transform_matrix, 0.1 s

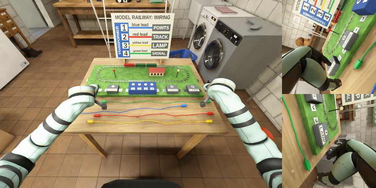R 553 -370 83, 7 -53 -84, 99 13 0, 24, tips 13 14 104, 13 65 105, 5 36 63. L 531 241 101, 21 30 -93, -98 4 -21, 24, tips 12 -14 104, 13 -65 105, 5 -37 63. Base. Head 0 40. Camera 152 0 550, 66 0 -75, 0 -100 0
right matrix: -0.109 0.992 0.071 0.553 0.835 0.130 -0.534 -0.370 -0.539 0.001 -0.842 0.083; gripper: 0.024; thumb: 0.013 0.014 0.104; index: 0.013 0.065 0.105; middle: 0.005 0.036 0.063
left matrix: 0.029 -0.978 0.207 0.531 -0.952 0.037 0.304 0.241 -0.305 -0.206 -0.930 0.101; gripper: 0.024; thumb: 0.012 -0.014 0.104; index: 0.013 -0.065 0.105; middle: 0.005 -0.037 0.063
base: 0.000 0.000 0.000
head: 0.002 0.704

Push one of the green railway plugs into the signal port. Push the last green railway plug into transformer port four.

right matrix: -0.109 0.991 0.072 0.552 0.835 0.130 -0.534 -0.370 -0.539 0.002 -0.842 0.081; thumb: 0.013 0.013 0.104
left matrix: -0.028 -0.990 0.135 0.537 -0.915 0.080 0.396 0.226 -0.403 -0.112 -0.908 0.089; gripper: 0.025
base: 0.000 0.000 0.001
